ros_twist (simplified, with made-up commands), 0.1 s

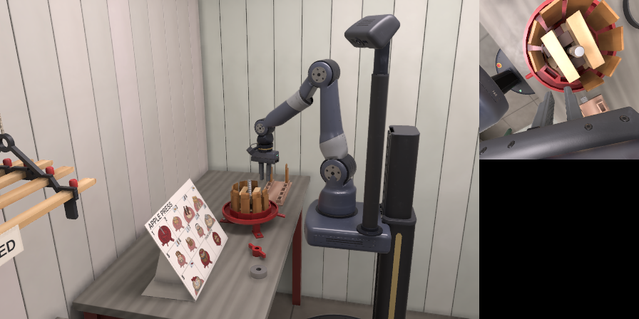R 366 -94 204, 0 3 -100, 96 -27 0, 20. Base. Camera 20 1513 817, 26 -92 -31, -96 -26 -3

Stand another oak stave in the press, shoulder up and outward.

twist: {linear: {x: 0.042, y: -0.283, z: -0.026}, angular: {x: -0.02, y: 0.02, z: 0.19}}
gripper: {position: 0.020}
cmd_vel: {linear: {x: 0.000, y: 0.000}, angular: {z: 0.00}}
